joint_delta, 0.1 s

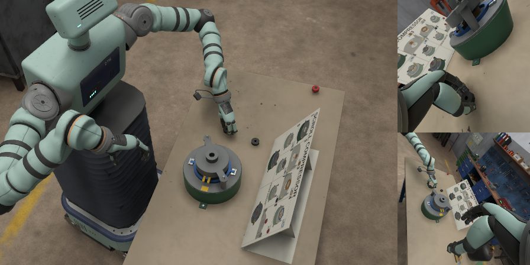R joints 71 84 -16 114 142 -105 38, 435 -242 381, 0 0 -100, 64 77 0, 55, tips 12 5 105, 18 72 105, 3 73 106. L joints 31 63 -37 122 60 -68 51, 459 214 17, -1 0 -100, -89 45 0, 23, tips 13 -21 104, 17 -56 105, 3 -56 105. Torso joints 191. Base. Camera 980 -699 1367, -35 50 -79, 84 54 -4

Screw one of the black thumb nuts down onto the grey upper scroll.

R499500500500500500500501t500500500i500501500m500500500 L526525510524548477509485t501486496i500509497m500505498 B500500500
